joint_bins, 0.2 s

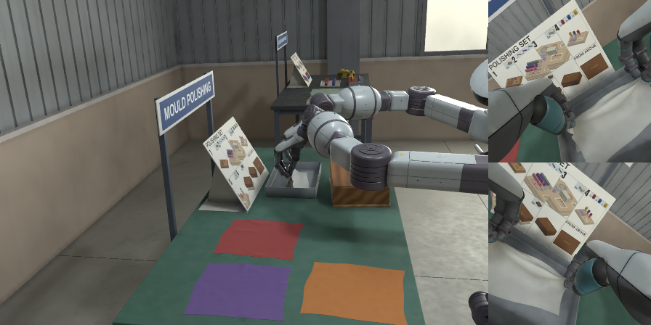R joints 135 63 -96 89 77 -60 30, 868 -442 87, -1 0 -100, 100 -1 -1, 0, tips 24 57 152, 30 77 153, 6 60 154. L joints 126 1 -83 71 55 -83 69, 872 -241 88, -1 0 -100, -100 1 1, 0, tips 22 -54 153, 29 -66 153, 6 -61 154. Torso joints 293. Base. Camera 627 1549 733, 22 -92 -31, -98 -21 -6

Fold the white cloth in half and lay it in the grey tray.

126 125 127 123 128 131 127 0 128 128 128 128 128 128 128 128 128 128 127 124 123 130 134 127 0 128 128 128 128 128 128 128 128 128 128 128 128 128
